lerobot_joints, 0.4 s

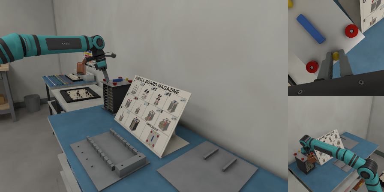R joints -4 17 70 -11 80 -139, 881 9 224, 22 -17 -96, -60 -80 0, 14. Base. Camera 268 -825 463, 72 61 -32, 66 -75 4
{"j1.pos": -3.5, "j2.pos": 17.5, "j3.pos": 70.0, "j4.pos": -10.9, "j5.pos": 80.0, "j6.pos": -138.9, "grip.pos": 13, "forward.pos": 0.0, "left.pos": 0.0, "turn_left.pos": 0.0}

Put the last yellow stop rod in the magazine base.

{"j1.pos": -3.5, "j2.pos": 17.5, "j3.pos": 70.9, "j4.pos": -11.1, "j5.pos": 79.1, "j6.pos": -138.7, "grip.pos": 7, "forward.pos": -0.1, "left.pos": 0.1, "turn_left.pos": 0.0}
